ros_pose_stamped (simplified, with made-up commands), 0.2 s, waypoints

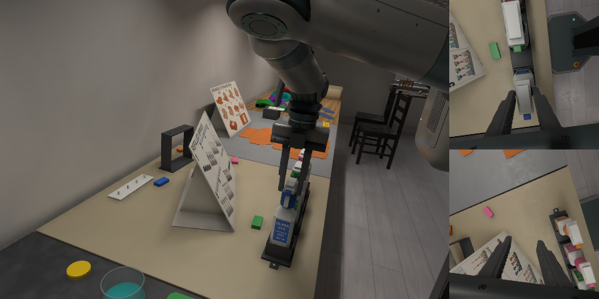R 528 -293 325, 13 -8 -99, -87 48 -15, 51. L 412 125 209, 0 -1 -100, -100 0 0, 35. Base. Camera 348 840 563, 31 -88 -36, -93 -36 9
right_pose: {position: {x: 0.5283, y: -0.2930, z: 0.3249}, orientation: {x: -0.507, y: 0.858, z: -0.067, w: 0.037}}
right_gripper: {position: 0.0508}
left_pose: {position: {x: 0.4116, y: 0.1246, z: 0.2090}, orientation: {x: 0.707, y: -0.707, z: 0.001, w: 0.004}}
left_gripper: {position: 0.0348}
base: {forward: 0.0000, left: 0.0000, turn_left: 0.000}

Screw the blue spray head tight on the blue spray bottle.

right_pose: {position: {x: 0.5280, y: -0.2930, z: 0.3251}, orientation: {x: -0.507, y: 0.858, z: -0.067, w: 0.037}}
left_pose: {position: {x: 0.4114, y: 0.1240, z: 0.2093}, orientation: {x: 0.710, y: -0.705, z: -0.002, w: 0.001}}
left_gripper: {position: 0.0448}
base: {forward: -0.0002, left: 0.0002, turn_left: 0.000}
